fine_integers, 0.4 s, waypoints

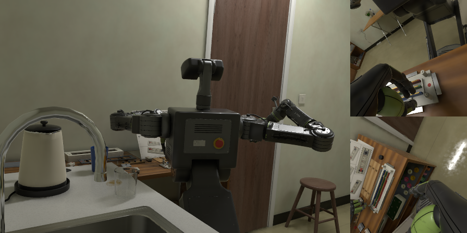R 239 -331 243, 14 95 -29, 50 -32 -81, 96, tips 15 -12 123, 21 106 124, 4 106 125, -13 107 122, -28 104 102. L 431 57 67, -2 -1 -100, 81 59 -2, 8, tips 14 -35 124, 23 -59 125, 6 -58 125, -10 -41 61, -22 -40 56. Base. Camera -1381 457 534, 96 -23 -14, -22 -97 6
23880,-33140,24259,-18530,-3971,-4946,9600,1496,-1206,12306,2110,10569,12423,395,10636,12531,-1254,10674,12161,-2815,10440,10221,43084,5720,6680,-14237,-27873,289,803,1447,-3539,12443,2283,-5854,12538,648,-5829,12494,-1002,-4092,6148,-2156,-4009,5559,0,0,0

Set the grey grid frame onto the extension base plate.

23845,-33274,24230,-18530,-3967,-4950,9600,1492,-1200,12307,2112,10562,12425,393,10631,12533,-1256,10666,12164,-2815,10434,10224,45048,17279,6709,-7580,-30429,166,774,1463,-3564,12438,2389,-5821,12536,655,-5829,12494,-1001,-4085,6472,-2174,-3993,5903,5,-1,-2
